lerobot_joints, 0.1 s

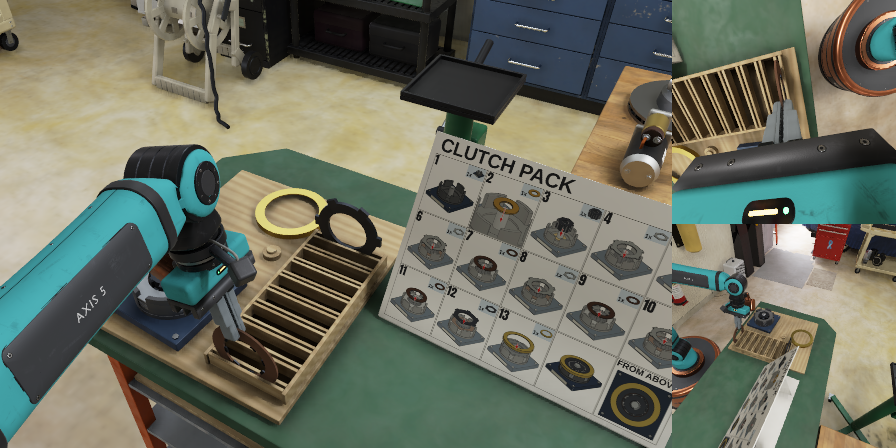R joints -18 -6 101 -12 88 -76, 570 117 1017, 2 -22 -98, -100 -8 0, 2. Base. Camera 239 -284 1629, 62 44 -65, 57 -82 -1
{"j1.pos": -18.2, "j2.pos": -6.3, "j3.pos": 100.9, "j4.pos": -12.4, "j5.pos": 88.4, "j6.pos": -75.7, "grip.pos": 2, "forward.pos": 0.0, "left.pos": 0.0, "turn_left.pos": 0.0}

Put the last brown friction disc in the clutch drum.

{"j1.pos": -18.6, "j2.pos": -6.1, "j3.pos": 98.1, "j4.pos": -12.3, "j5.pos": 91.1, "j6.pos": -75.8, "grip.pos": 0, "forward.pos": 0.0, "left.pos": 0.0, "turn_left.pos": 0.0}
